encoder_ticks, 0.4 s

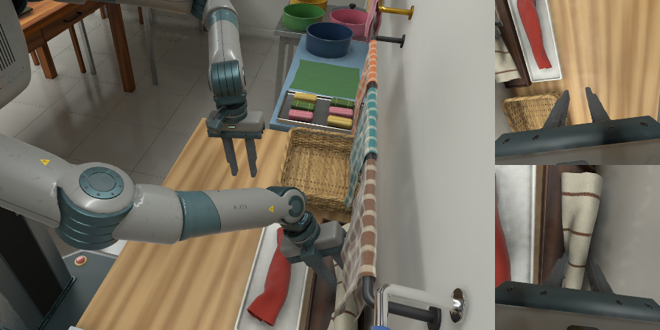R joints 68 0 -97 41 43 -45 -26, 882 -18 873, 62 0 -78, 78 0 62, 42. L joints 73 40 -92 109 64 -79 -18, 596 186 953, 17 0 -99, -99 0 -17, 39. Torso joints 851. Base. Camera 764 -515 1616, -17 73 -67, 97 25 3
2825,2052,943,2511,2539,1531,1758,42,2883,2498,1000,3287,2776,1146,1846,39,851,0,0,2048

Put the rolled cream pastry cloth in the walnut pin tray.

2821,2037,975,2469,2647,1493,1643,32,2883,2498,1001,3287,2776,1146,1846,39,851,0,0,2048
